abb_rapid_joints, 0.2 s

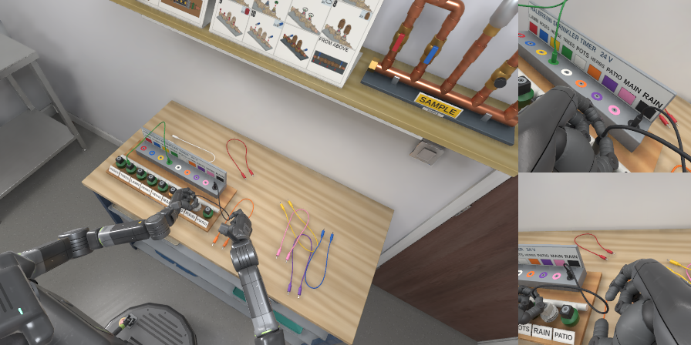R joints 68 56 -68 109 65 -43 75, 525 -136 1045, 6 69 -72, 100 -8 0, 13, tips 17 27 106, 17 67 108, 6 43 74, -10 40 66, -21 39 60. L joints 36 13 -50 99 -18 -77 127, 584 37 955, 68 -47 -56, -57 -82 -1, 0, tips 19 -37 105, 20 -52 104, 6 -45 63, -10 -42 56, -22 -42 51. Torso joints 334. Base. Camera 142 -369 2035, 53 20 -83, 49 -87 10
T_ROB_R: MoveAbsJ [68.4,56.5,-68.5,108.7,65.4,-42.6,74.9], vmax, fine, tool0;
T_ROB_R: g_MoveTo 13.5;
T_ROB_R: Set_thumb [17.2,26.8,105.9];
T_ROB_R: Set_index [17.2,67.1,107.8];
T_ROB_R: Set_middle [6.2,43.4,74.0];
T_ROB_R: Set_ring [-9.6,40.5,66.4];
T_ROB_R: Set_little [-21.5,38.8,59.7];
T_ROB_L: MoveAbsJ [36.3,13.2,-50.3,98.8,-18.3,-76.6,127.0], vmax, fine, tool0;
T_ROB_L: g_MoveTo 0.0;
T_ROB_L: Set_thumb [19.4,-36.8,105.4];
T_ROB_L: Set_index [19.7,-52.0,103.8];
T_ROB_L: Set_middle [6.3,-44.8,62.5];
T_ROB_L: Set_ring [-10.2,-41.9,56.2];
T_ROB_L: Set_little [-21.8,-41.8,51.0];
Set_torso [334.1];
Set_base [0.0,0.0,0.0];

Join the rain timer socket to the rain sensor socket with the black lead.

T_ROB_R: MoveAbsJ [68.5,56.4,-68.5,108.5,65.5,-42.7,74.8], vmax, fine, tool0;
T_ROB_R: Set_thumb [17.9,26.8,105.9];
T_ROB_R: Set_index [17.1,66.9,107.7];
T_ROB_R: Set_middle [6.2,43.2,74.0];
T_ROB_R: Set_ring [-9.7,40.6,66.4];
T_ROB_R: Set_little [-21.3,38.7,59.7];
T_ROB_L: MoveAbsJ [35.1,13.4,-50.9,97.7,-18.7,-75.9,127.8], vmax, fine, tool0;
T_ROB_L: Set_thumb [18.3,-45.3,101.6];
T_ROB_L: Set_index [20.0,-48.3,104.4];
T_ROB_L: Set_middle [6.3,-44.8,62.8];
T_ROB_L: Set_ring [-10.6,-42.8,55.8];
T_ROB_L: Set_little [-21.1,-41.1,51.6];
Set_base [-0.2,0.0,0.0];
